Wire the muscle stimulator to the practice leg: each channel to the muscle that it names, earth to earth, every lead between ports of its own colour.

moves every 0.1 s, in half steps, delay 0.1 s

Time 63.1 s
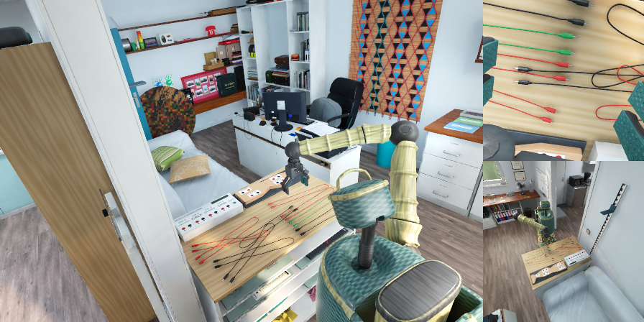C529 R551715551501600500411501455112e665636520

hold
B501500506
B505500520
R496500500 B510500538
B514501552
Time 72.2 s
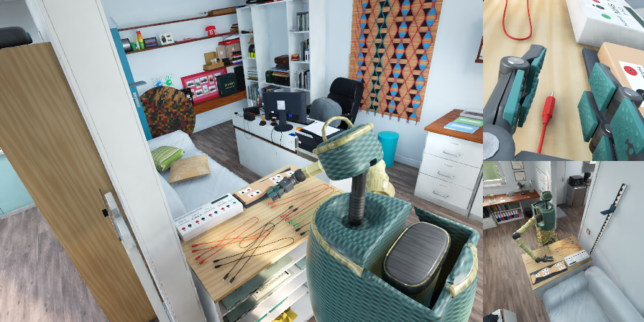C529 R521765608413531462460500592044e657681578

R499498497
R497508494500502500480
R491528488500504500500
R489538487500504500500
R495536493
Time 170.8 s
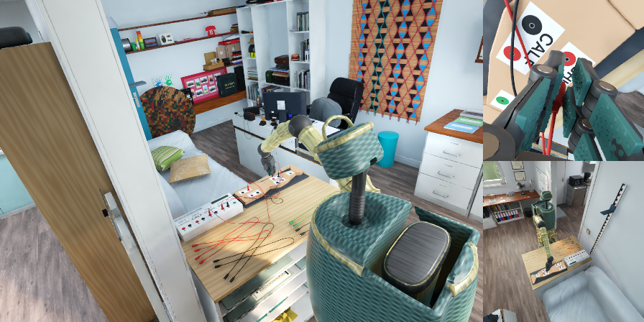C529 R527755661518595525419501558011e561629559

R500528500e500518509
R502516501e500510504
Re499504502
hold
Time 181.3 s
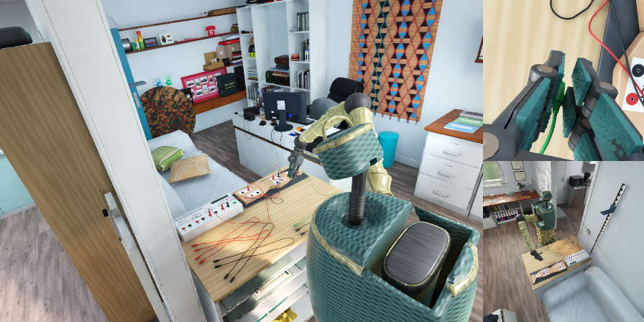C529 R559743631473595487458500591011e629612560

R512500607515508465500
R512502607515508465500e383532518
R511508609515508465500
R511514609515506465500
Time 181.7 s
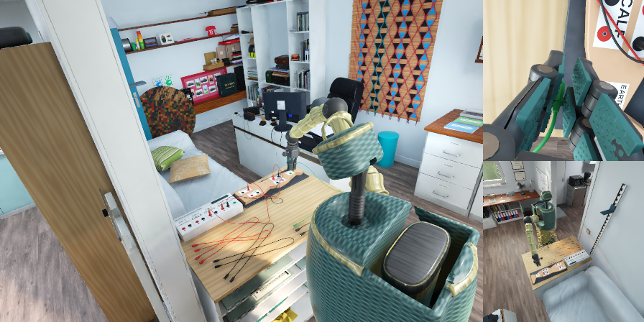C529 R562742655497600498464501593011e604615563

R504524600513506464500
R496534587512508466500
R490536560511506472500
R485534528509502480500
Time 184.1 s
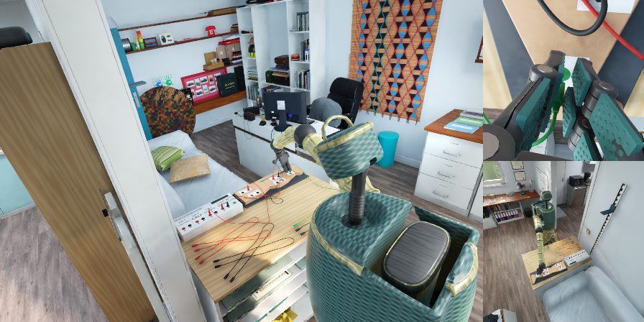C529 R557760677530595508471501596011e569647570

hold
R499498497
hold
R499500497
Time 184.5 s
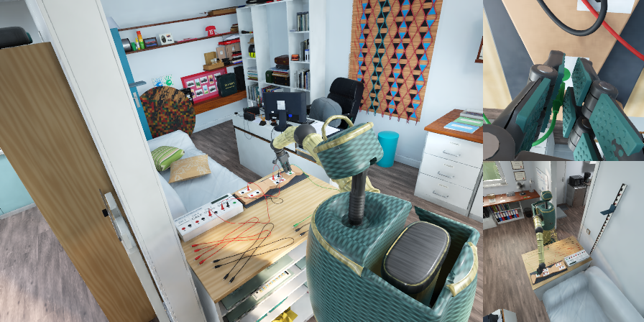C529 R557760677530595508471501596011e569646570

R501502498
R503506499
R502508501
R500508500499500502500
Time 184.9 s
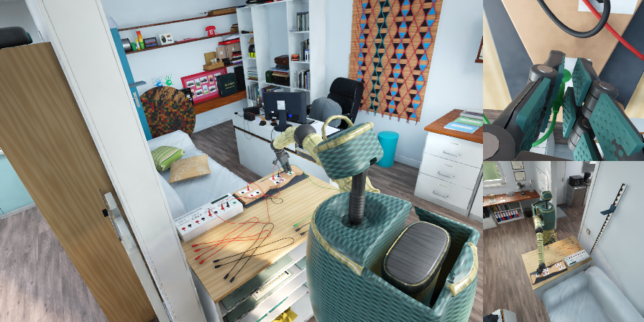C529 R558761677530595508471501596011e569647570

R500508500e512506507
R501508498
hold
hold
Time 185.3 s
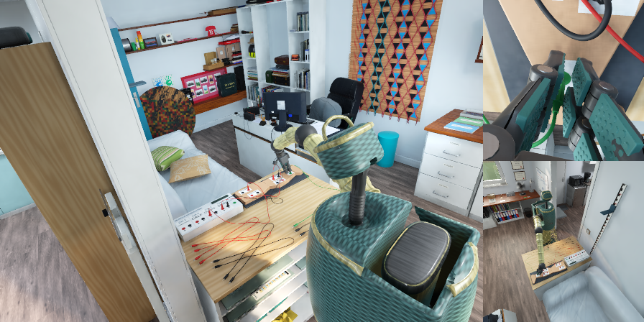C529 R558762677529595508471501596011e570648571

hold
R500520500500500504500
R500538500
R500540500
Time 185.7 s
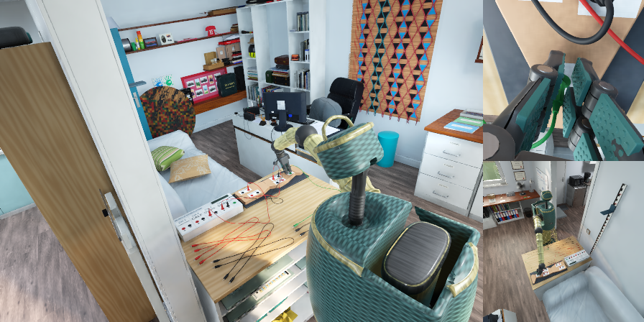C529 R558763677528596508471500596011e571649572

R500536500
R502536501
R503532499
R503514499
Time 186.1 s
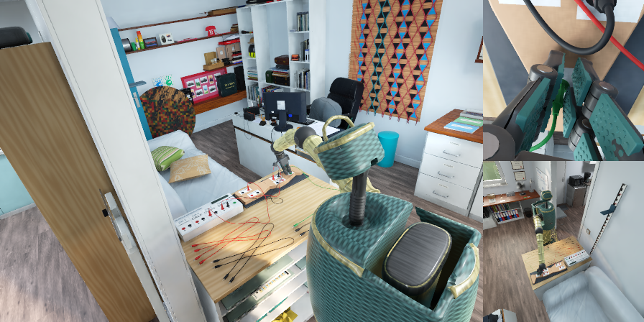C529 R557765677529595509471500596011e569651572

R503498499
R503494499497500505500
R501492498
R500492500
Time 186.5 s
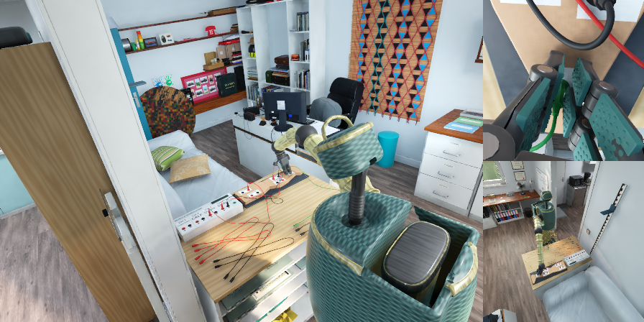C529 R558765677527596507471501596011e571649572

hold
hold
R501492498501498498513
hold
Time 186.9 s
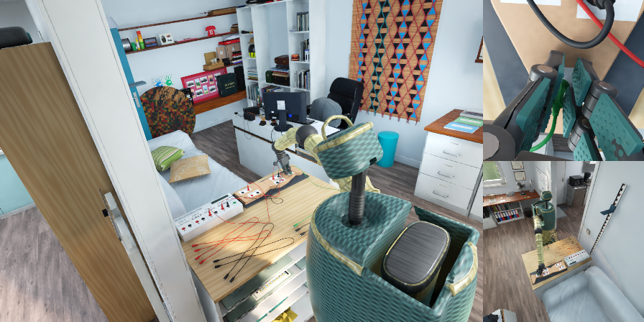C529 R558765677526596507471501596011e572649572

hold
hold
R498500499
hold
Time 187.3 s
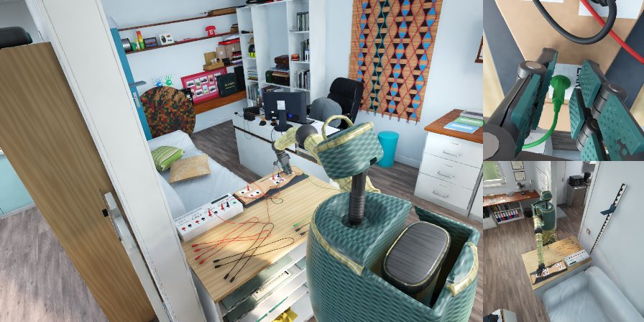C529 R558764677527596508470501595024e571648572

hold
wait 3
R499498502
hold
hold
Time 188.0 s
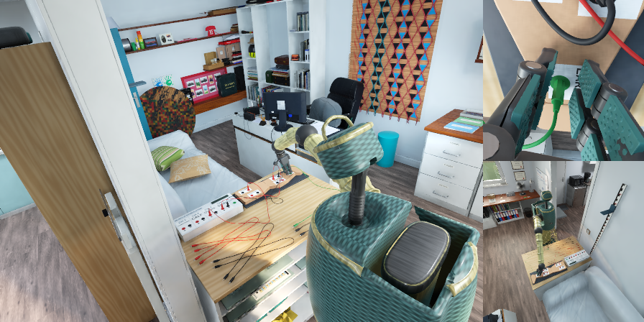C529 R558764677527596508470501595024e571649572

R499500497
hold
R497488496
R494470494
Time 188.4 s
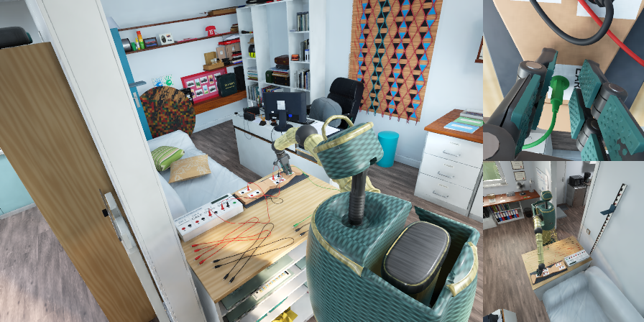C529 R558764677527596508470501595024e571649572

R488446480499500506500
R485424462496496516500
R485414439492494523520
R486422422489494528500e580392471
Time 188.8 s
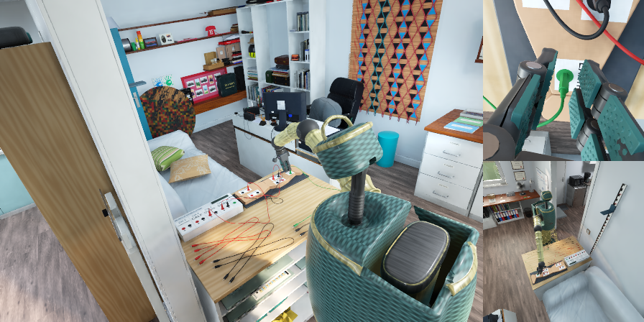C529 R556754673522597507469500595024e574638569

R487438411488492530500e594400470
R491450404488492530500e599414470
R492460399488492530500e602428472
R492468395486492529500e608442475
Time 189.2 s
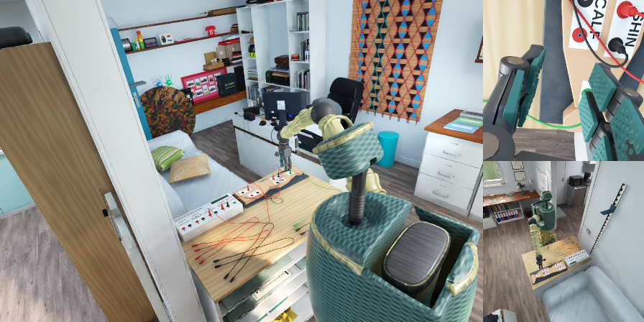C529 R553740655501600500464500593044e592616562

R494476394486492529500
R496484395486494529500
R496490395484492530500
R497494393484492530500
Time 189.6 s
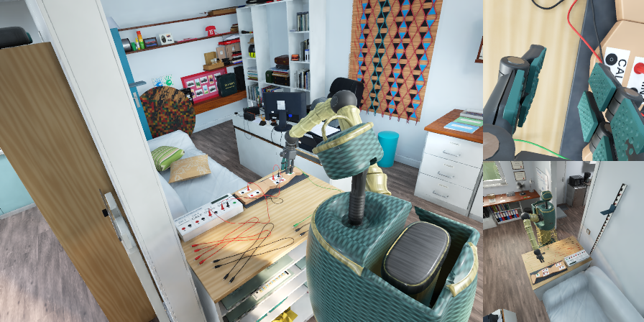C529 R552735633480598492459499591044e614605556

R499500394485492528500e618512492
R499502394485492528500
R501508395485492528500
R500512397485492528500
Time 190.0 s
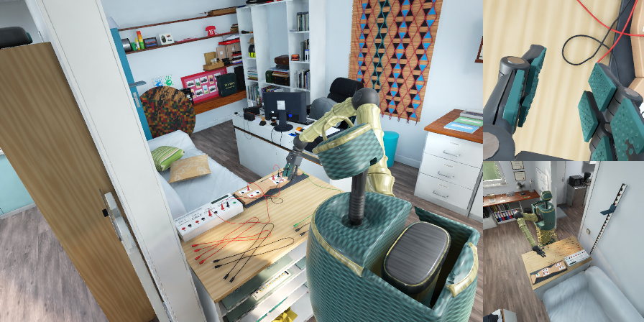C529 R551734610461590480453499588044e638606554

R500518397482492529500
R501522398482492529500
R502526401483492527500e599584511
R502532401481492526500
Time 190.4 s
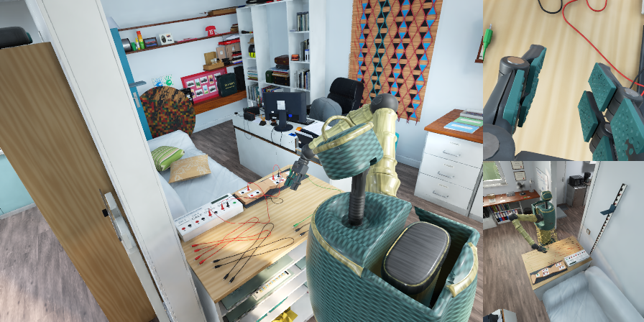C529 R551738588445577468449499586044e660617555

R501538402481492526500
R499544406481492526500
R501552411481492526500
R502562417481492526500e564638512
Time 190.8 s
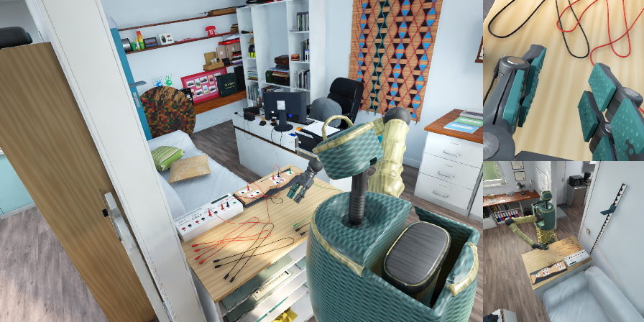C529 R551746567434560456444499583044e678637557

R503564433482492524500e542626514
R503556458485494519500e515588515
R502550476489496517500e492558518
R501544482490496515500e485544519
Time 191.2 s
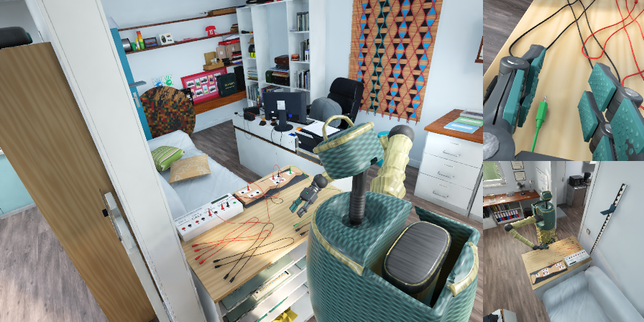C529 R552758553427542445440500580044e686661560

R501534489491496511500e487536516
R502524496493498508500e492528510
Re498514504
hold
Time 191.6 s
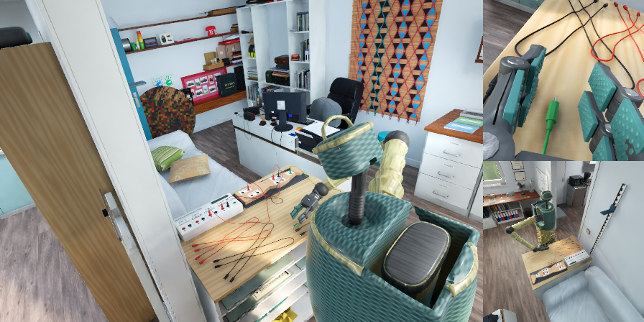C529 R552766551426531441438499578044e684669564

hold
hold
R496514498500502500480
R496528500499504502500
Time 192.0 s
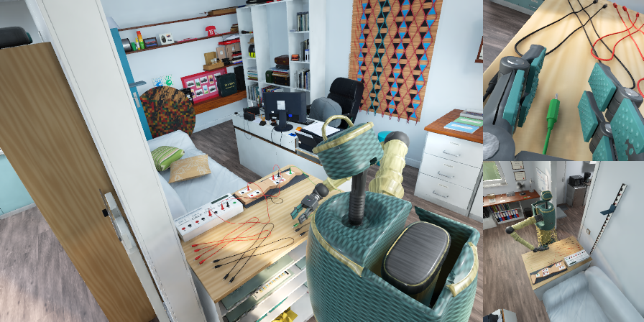C529 R552766551425531441438499578044e684669564

R496534500
R498530499
R498522499
R500516500
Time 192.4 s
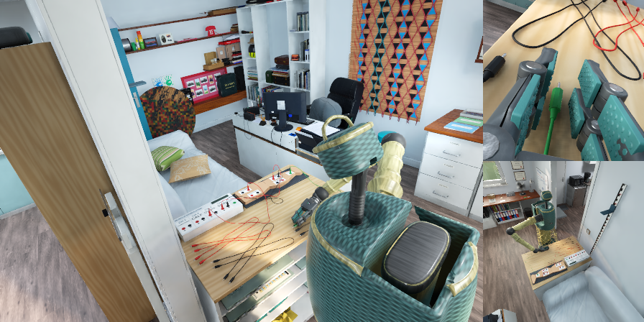C529 R552772551424530442439499579024e681672566

R500508500
R501504498500500500476
hold
hold
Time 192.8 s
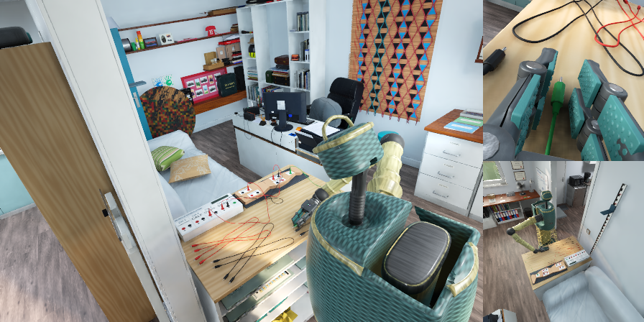C529 R552774551424529442439499579023e680673567

hold
hold
hold
R494488503506498494500
R488468505510496490500e497464496
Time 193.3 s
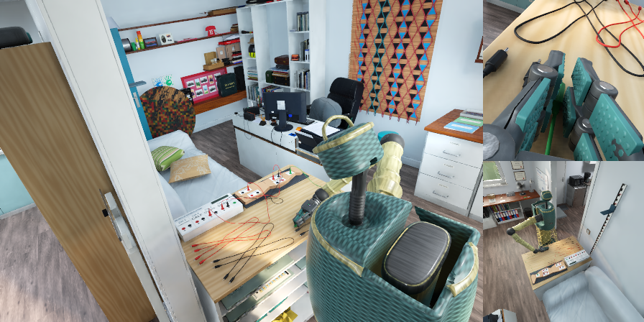C529 R552774551424529442439500579011e680673567

R475442509513490484500e478438502
R461428517519484478500e441400511
R447428526523482474500e402370517
R437436531523482474500e382370515
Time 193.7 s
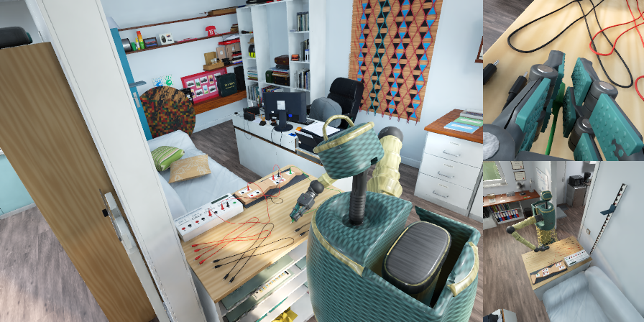C529 R547764553432543440433499575011e674660567

R431444535522482476500
R431450538524482477500
R429458541525482480500
R427460542527482480500
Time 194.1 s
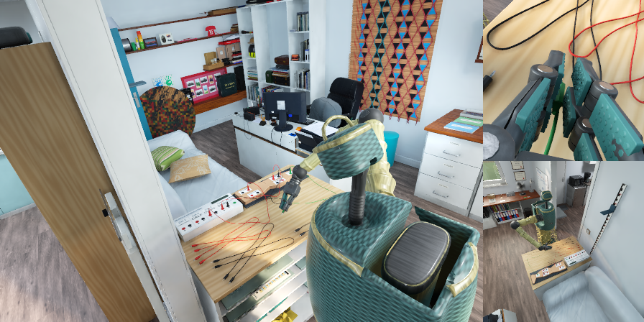C529 R533751561450564442424500565011e647633569

R426464539527482480500
R426468539528482481500e368432471
R425474541528484481500e372444466
R426476544530484482500e374452463
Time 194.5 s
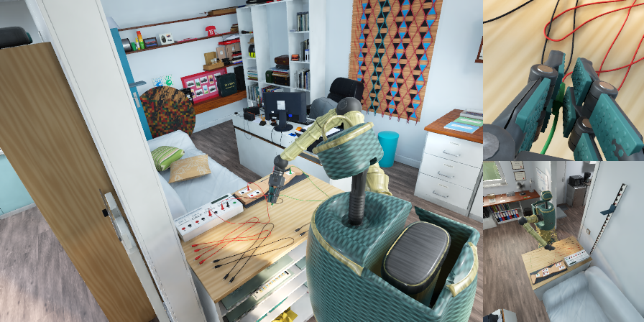C529 R518744571469581451415500553011e618616564

R426478544529482484500
R425480541531482485500
R425486541533484486500
R426488544532484488500
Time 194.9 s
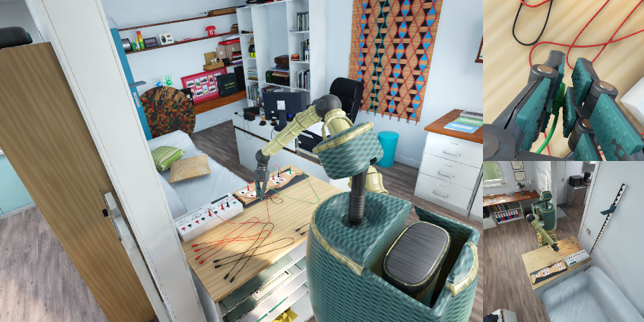C529 R501739580485593467409501542011e591607556

R426492544532482488500e396496456
R426496544533482491500
R426500544533482491500
R426502544533482491500
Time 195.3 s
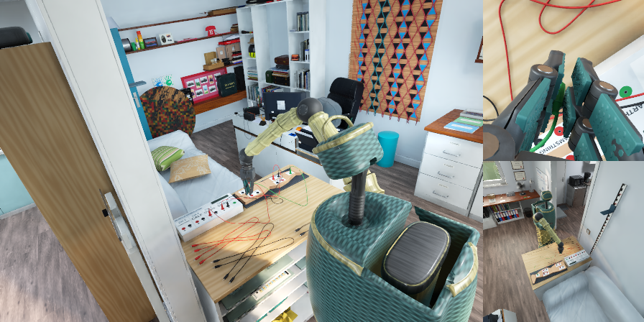C529 R485737590497599488404501529011e568606546

R425510541533484493500
R427518537535484494500
R436528529535482494500
R449536518534482496500e422524450
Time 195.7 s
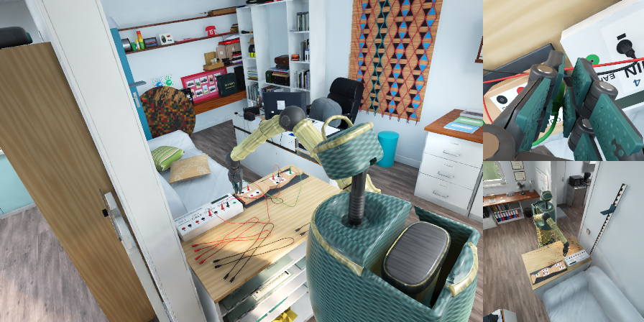C529 R469739599503599512401501517011e546610536

R470534504526486498500e445514458
R490524497516492500500
R502512496
hold
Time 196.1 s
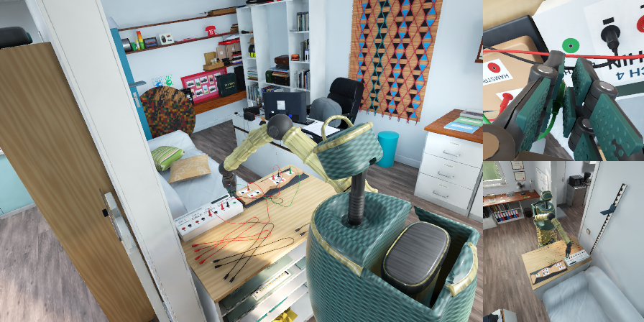C529 R461745600504595531400501507011e533614526

hold
hold
hold
R501502498
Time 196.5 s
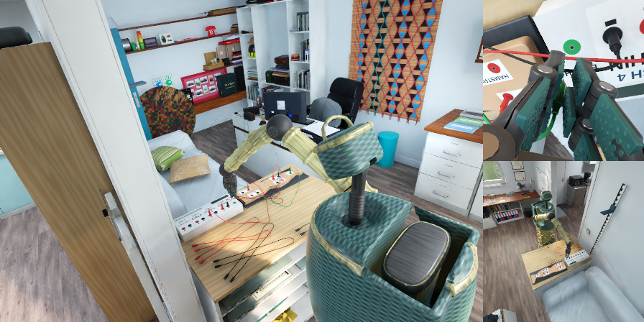C529 R461746600503595531400501507011e533614526

hold
hold
R500500500
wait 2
R493512487
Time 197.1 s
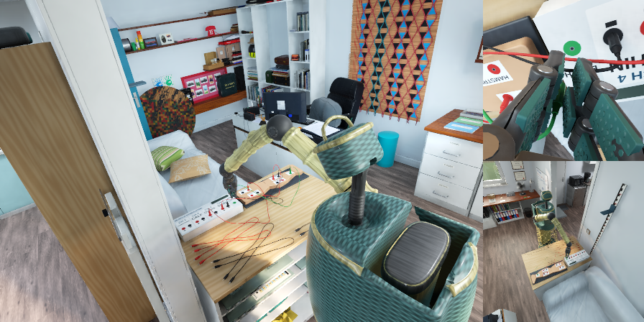C529 R461746600503595531400501507011e533614526

R490526476
R490538481
R495538493
R501528498
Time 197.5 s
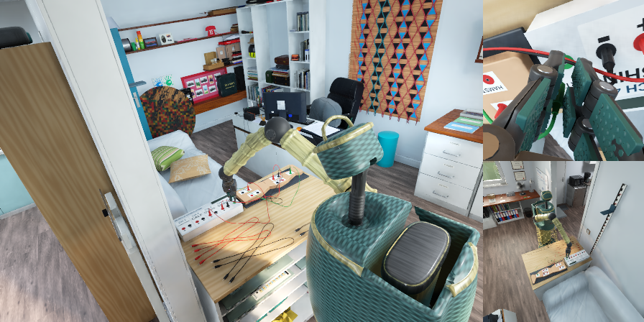C529 R460751597503595531400501507011e529616524

R503516499
hold
R498502499
hold
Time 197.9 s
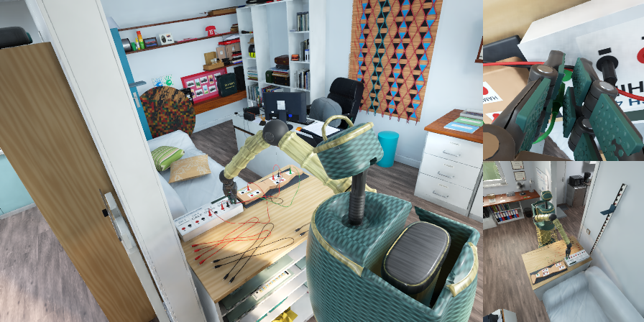C529 R460755597503595531400501507011e528618525

hold
hold
R500500500502500501500
R500502500
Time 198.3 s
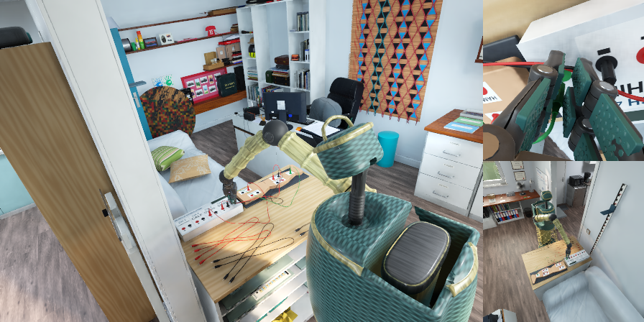C529 R459755597503595531400501507011e528619525

R500506500
R499508502
R499510502498500499500
R500510500496500500500
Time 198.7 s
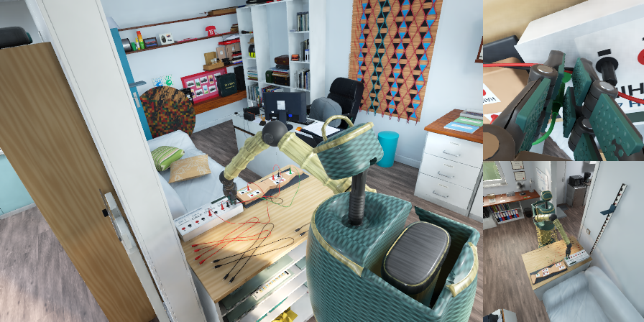C529 R459756597503595532400501507011e527619525

R500510500
R500506500497500501500
hold
hold
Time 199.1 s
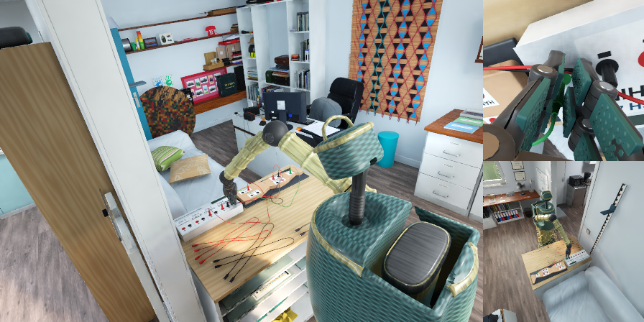C529 R459757597503595530400501507011e528620526

R500508500496500500500
R500514500491500500500
R500526500
R500534500
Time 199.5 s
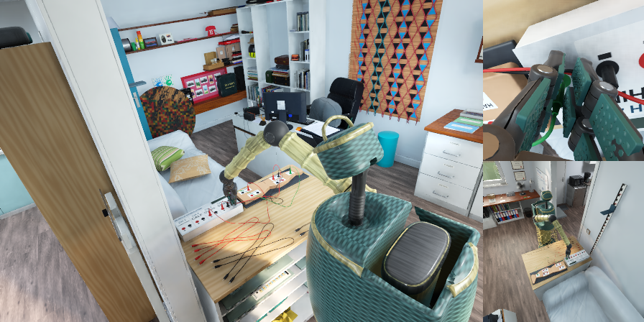C529 R459758597503596527400501507011e529621528

R500540500
R500538500
R500530500
R500528500
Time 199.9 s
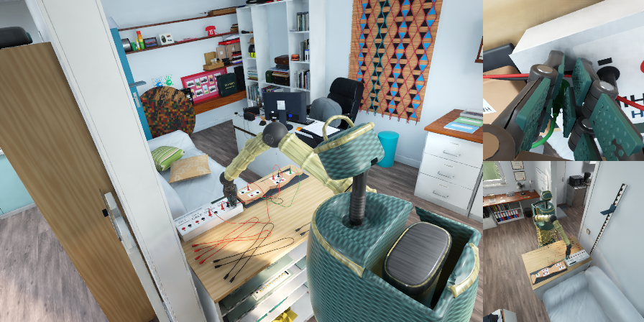C529 R459760597503596529400501507011e527622528

R500514500
R500500500
R502496501
R500494500
